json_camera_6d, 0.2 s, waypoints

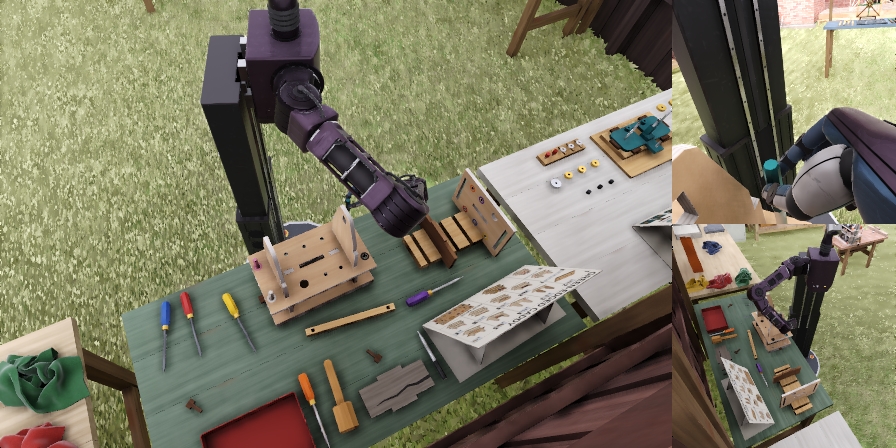R 40 -60 1215, -66 59 46, -42 -80 42, 1, tips 13 31 104, 14 50 105, 5 38 53, -9 36 47, -18 35 43. Base. Camera 1300, 1 -50 -87
{"arm": {"position": [0.040, -0.060, 1.215], "rotation": [-0.619, -0.090, -0.780, -0.418, -0.803, 0.425], "gripper": 0.001, "thumb": [0.013, 0.031, 0.104], "index": [0.014, 0.050, 0.105], "middle": [0.005, 0.038, 0.053], "ring": [-0.009, 0.036, 0.047], "little": [-0.018, 0.035, 0.043]}, "base": [0.000, 0.000, 0.000]}

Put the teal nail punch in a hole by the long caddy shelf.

{"arm": {"position": [0.040, -0.057, 1.220], "rotation": [-0.620, -0.089, -0.779, -0.418, -0.803, 0.425], "gripper": 0.000, "thumb": [0.015, 0.047, 0.098], "index": [0.016, 0.035, 0.099], "middle": [0.005, 0.037, 0.054], "ring": [-0.009, 0.036, 0.047], "little": [-0.018, 0.034, 0.044]}, "base": [0.000, 0.000, 0.000]}
